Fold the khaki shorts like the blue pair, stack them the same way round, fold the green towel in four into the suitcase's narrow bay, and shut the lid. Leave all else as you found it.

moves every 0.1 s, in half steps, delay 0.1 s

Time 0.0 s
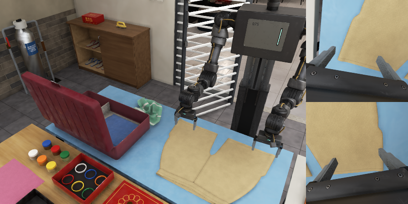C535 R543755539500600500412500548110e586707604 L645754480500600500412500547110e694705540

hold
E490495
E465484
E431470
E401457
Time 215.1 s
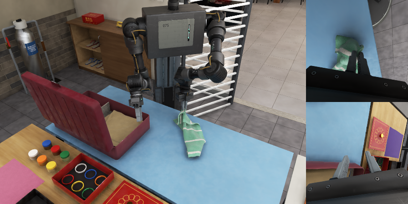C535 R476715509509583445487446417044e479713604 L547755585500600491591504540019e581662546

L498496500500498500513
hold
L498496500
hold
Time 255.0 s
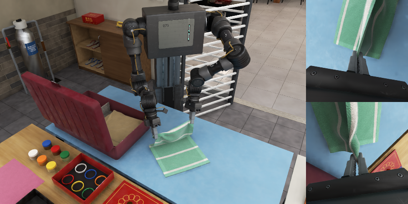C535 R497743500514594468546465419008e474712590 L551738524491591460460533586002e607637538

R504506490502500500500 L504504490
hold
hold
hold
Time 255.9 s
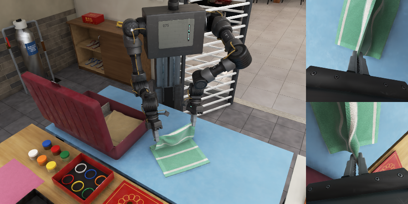C535 R498744498514594469547466418008e475712588 L552739522491592461461533586002e607637538

R506512489502500500500 L509514483505504497500
R511520482506500503500 L515522472507506497500
R514524474506500503500 L518528466507506495500
R515528472506500503500 L518532464507506493500e509526508
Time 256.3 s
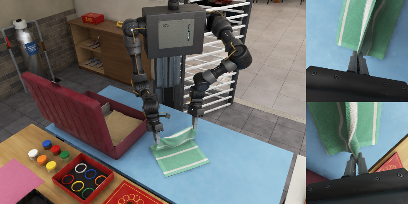C535 R501748494513595472547469417008e477711584 L555744516493593465465531589002e609638538

R516528474506500503500 L518534464507508493500
R514528476506500503500 L518534464507508493500
R514528476506500503500 L518534466505506493500
R514528476506500503500 L516532466505506493500
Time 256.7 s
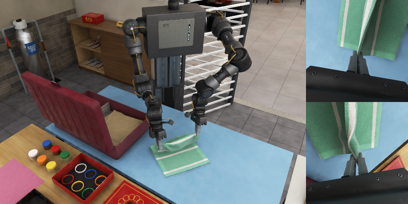C535 R503753490511596475548473416008e480708578 L558750510496595469470528591002e608643539

R514528474506500503500 L516534466507508493500e489528506
R514530474506500503500 L518536466507508495500e492536509
R514530474 L519536469507506495500
R514530474504500501500 L517536470507506495500
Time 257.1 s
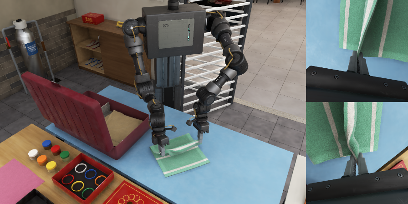C535 R506760484509597479548477415008e484705571 L562757503498597474476525594002e605649541

R514532476504500501500 L515536470509506495500
R514532478504500503500 L513538470509506495500
R512532478504500503500 L515538470507506495500e462540512
R511528480504500503500 L512536474507506495500e459542516
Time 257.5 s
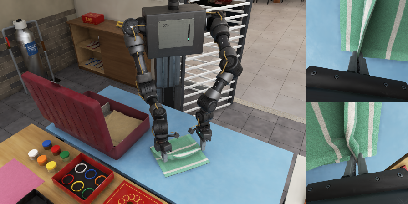C535 R509766479508598482548480415008e487700563 L564765497501598480481520596002e598656542

R509524483504500501500 L512532478507504497500e457540517
R508516489 L509524483506502499500e459532516
R505510493502500500500 L506516489
R502506498
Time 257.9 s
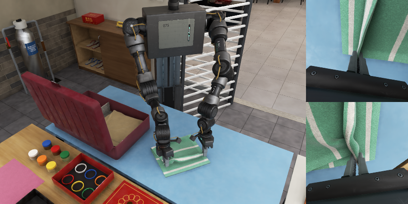C535 R511770477508598484548482414008e489696558 L566770493501599484482516597002e590663545

hold
hold
L502500500
hold
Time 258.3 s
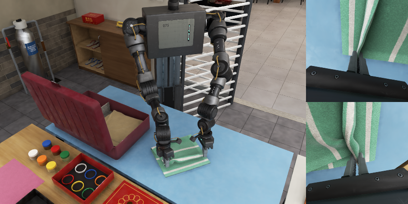C535 R511771476507598484549483414008e489696558 L567771493501599483482517597002e590663545

hold
R500500500500500500534 L500500502500500500539
hold
L500500500
hold
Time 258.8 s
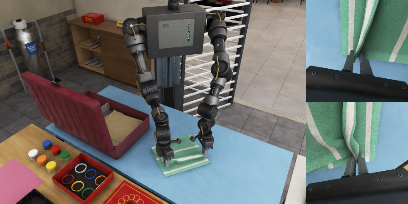C535 R511771476507598484549483414025e489696558 L567771493501599483482517597037e590663545

hold
hold
hold
hold
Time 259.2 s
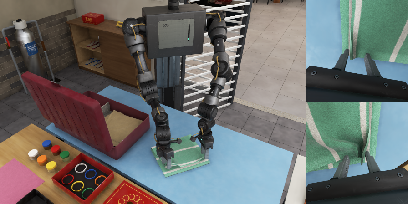C535 R511771476507598484549483414042e489696558 L567771493501599483482517597041e590663546

hold
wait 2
R502492490498500500500 L503492492500500498500
R505484481496500499503 L507482485498500498503
R506472473496500499500 L510470477494500497500
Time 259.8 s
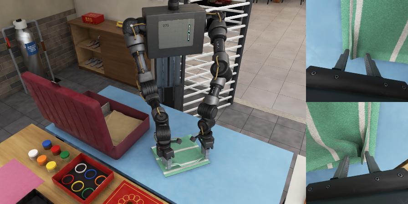C535 R511769474508598483548481415044e489695556 L567769491502598483483518597044e589662545

R507466471496500497505 L511464480494500497505
R504458474494500497500 L513458482494500497500
R501456482492500497500 L512456490494500497500
R500456490494500497500 L507454493494500497500
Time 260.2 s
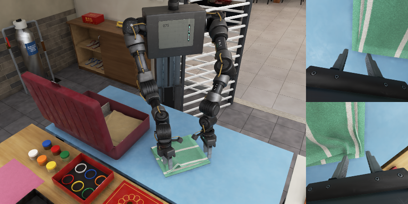C535 R512760469510597479548477415047e489694555 L570760488505598478483522596046e595656542

R499458494494500497503e505504509 L505458497494500497503
R498468498 L500468498496500497500
R500478498498500500500 L500478498
R500488498 L500488500
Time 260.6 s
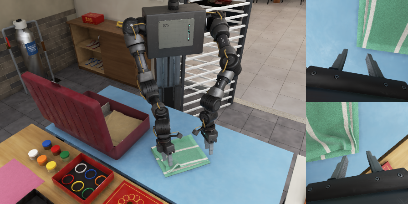C535 R512754469510597477548474416050e489695556 L570754487506597476484525596049e599651540

hold
hold
L500500500498500500500
hold
hold
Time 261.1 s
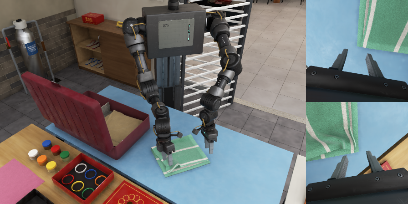C535 R512754468510597477548475416050e489695556 L570754487506597475484525595049e600650540

hold
R508500511500508498500 L504500501502506498500
R519500523503516496503 L508502503502512498503
R530502537503524494500 L509502506505518497500
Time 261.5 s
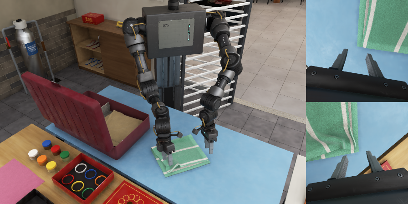C535 R513754470510597476545474414050e490696558 L570754487506597476486525596049e600650540

R537502547505530495504 L513502508505522497504
R540502551505532495500 L513500508505524497500
R537502547505530495500e506514527 L513502508505524497500
R523502530505520497500e493514517 L505502505503516496500
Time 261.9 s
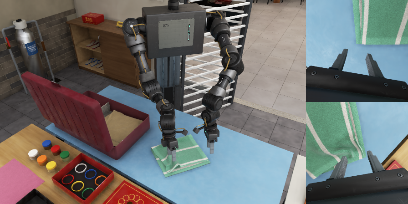C535 R520754479510597477525476406054e493699565 L573754489505597478502522598049e602649540

Re483510505
Re480506499
R500502500500500498500e482504501
R513502518503512496500e488508510 L506500503502508498500
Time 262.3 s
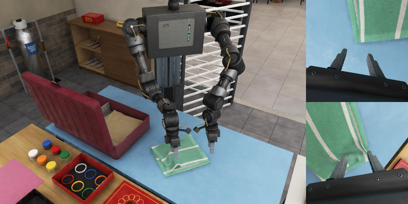C535 R522755481509597478519477405054e489700565 L573755489505598479507521598053e602648540

R529500535505522495500 L511500506505518497500
R525500532503518496500 L509500506
R514500514500508498500e491506507 L504500503
Re482504497 L500500500500502500500
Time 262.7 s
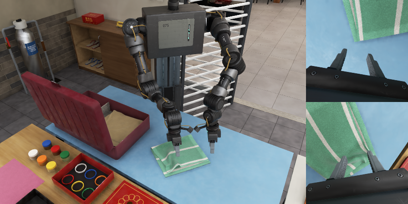C535 R526755487509597479508478403054e488702568 L575755490505598480515519597053e603648540

R496500499502500500503 L498500500500502500503
R508500513503510496500e491504503 L502500500502508498500
R527500533503522494505e499508516 L509502506505516497505e506502501
R539502549505530495500 L515502508505522497500e510502502
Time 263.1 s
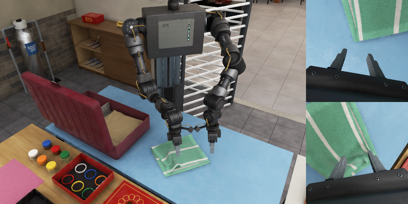C535 R528755489509597480500479402059e486703569 L575755490505598481521517596058e603648540

R542502551505532495500 L515502510505524495500e508500501
R530502537505524495500 L511500506503518496500
R512502516
Re494500497 L500500498500502500500
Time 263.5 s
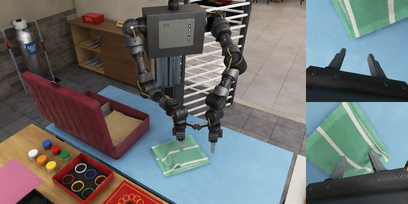C535 R535755497509598481484483403059e488704573 L578755491505598483533515593058e605648540

R508500511502508498500 L502500500502506498500
R523500530503520496500 L507502505505516497500e504504503
R529500535503520494500 L509500508503516496500e510506504
R517500521502512498500
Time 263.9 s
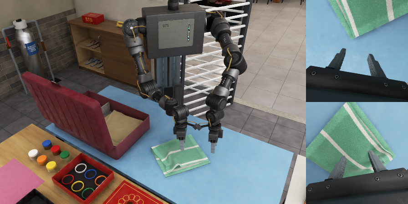C535 R537755500509598481475484404059e488705575 L578755492505599484539512591058e605648540

Re493500495 L502500500500502500500
R498500498500500500500
R501502504500504498503e491500494 L498502498502504498503
R520502526503516494500e501502506 L504500503502514498500
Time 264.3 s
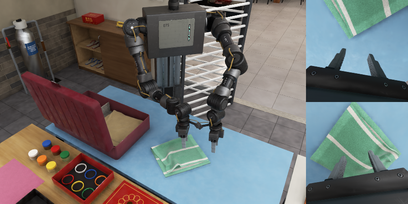C535 R539755502509598482472485405059e487705574 L579756492505599485541512590058e605648540

R529500535505522495500 L509500508503518496500
R522500528503516496500
Re499500496 L504498503
hold
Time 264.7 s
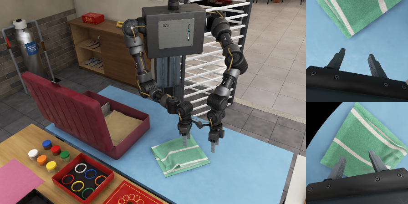C535 R543755507509598482461487409062e487706575 L580756493505599485549510586061e606648540

R498502500502502500500 L498500498502502500500
R515502519505512497500e506500503 L504502503502510498500
R531500535505522495500e507500507 L511502506503518496500e508508503
R525500530503518496500e504500503 L511500506502514498500
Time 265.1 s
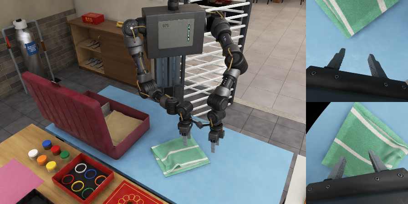C535 R544756509510598484455490411062e487705575 L580756493506599486553509584061e606648540

Re501496492 L506500503
Re499494484
Re499492480
R498500500e500490478
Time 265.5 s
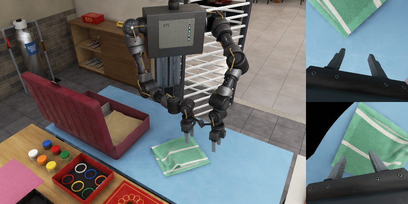C535 R547756512509598483450490414062e487705573 L582756493505599487557508582061e607649541

Re500488476
R510498512502506498503 L504500503500506498503
R525502530505520497500 L509502506503516496500
R529502535505522497500e514504514 L509500506505516497500
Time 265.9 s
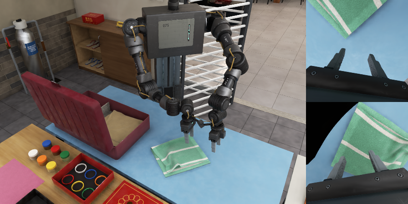C535 R548756513510598484448491415065e488704571 L582756493506599487559507580063e607648540

R517500523503514496500e507496497 L506500503502510498500
R503500505500504498500e499492482
Re498488475 L500500500
R505500507502504500500 L502500502502504498500
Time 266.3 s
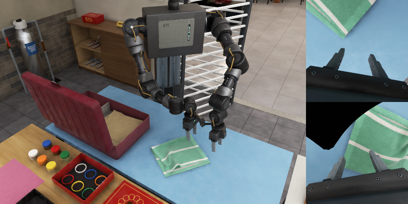C535 R551756517510598484440493420065e488702569 L583756494506599488564505576064e607648540

R522500528505518497500e513500506 L507500505503512496500
R530502537505522495500e515500508 L509500508503516496500
R519500523503514496500e507494493 L507500505502510498500
Re502488478 Le504506503
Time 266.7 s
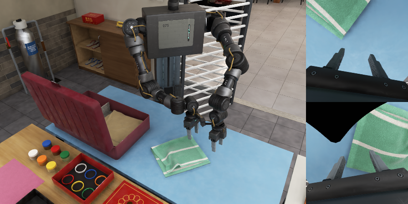C535 R555756522511598485432497427065e491702569 L584756495507599489570503571064e607647540

Re499484469
R505500507500506500503e503490480 L502500498500504500503
R517502523502514498500 L506500501502512498500
R525500530505518497500 L509500506503516496500
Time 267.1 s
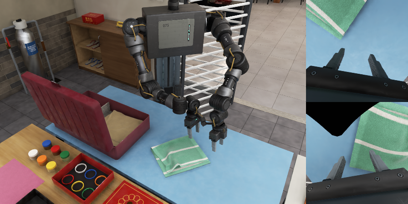C535 R556757523511598485429497429068e491700566 L584756495507599490572502569067e608648540

R522500528505516497500 L507500507502512498500
R514500516502512498500e505500507 L504500503500508498500
R505502507e500498498
R500500500 L498500500
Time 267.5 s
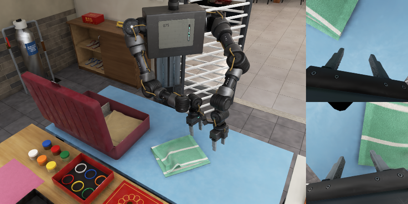C535 R560757528511598486423500437068e493700568 L586756496508599490577500563067e607647540

hold
hold
hold
hold
